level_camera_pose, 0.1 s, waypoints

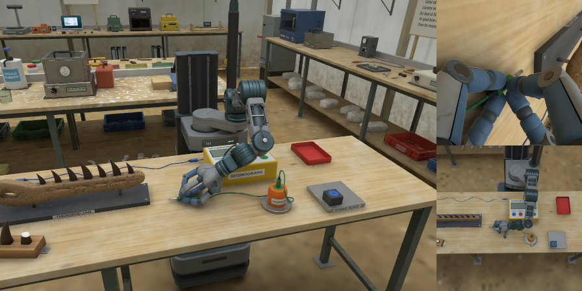R -116 668 952, -81 59 -8, -49 -57 66, 7, tips 0 -19 154, 9 0 152, 0 7 152, -19 0 155. Base. Camera 695, 1 44 90, 100 -1 0
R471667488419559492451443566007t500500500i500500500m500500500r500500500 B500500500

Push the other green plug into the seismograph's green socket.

R471661488419559492452443566000t500514493i481500487m500482488r525500485
